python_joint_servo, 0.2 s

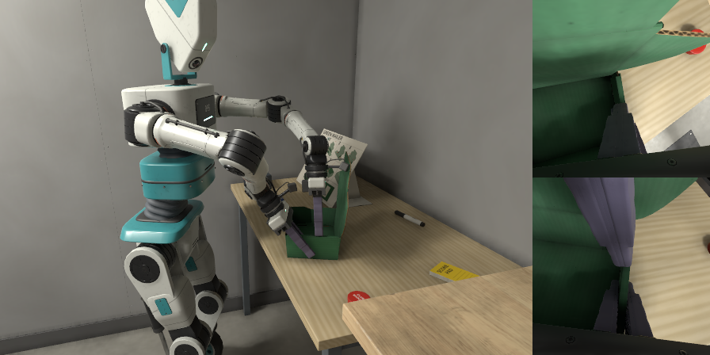R joints 84 27 -126 115 25 -70 116, 475 -120 804, 62 -1 -79, -2 -100 0, 10. L joints 89 -3 -107 64 -81 61 -116, 501 -112 869, 5 -23 -97, -3 -97 23, 0. Torso joints 388. Base. Camera 475 -1093 1342, -13 95 -29, 99 13 -2
right.servo_j([1.462, 0.474, -2.200, 2.011, 0.436, -1.225, 2.024])
right.gripper.move(0.010)
left.servo_j([1.547, -0.058, -1.869, 1.122, -1.413, 1.062, -2.017])
left.gripper.move(0.000)
torso.move(0.388)
base.move(0.000, 0.000, 0.000)

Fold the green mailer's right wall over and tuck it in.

right.servo_j([1.466, 0.478, -2.197, 2.016, 0.442, -1.223, 2.021])
right.gripper.move(0.000)
left.servo_j([1.598, -0.031, -1.862, 1.182, -1.412, 1.099, -1.977])
left.gripper.move(0.040)
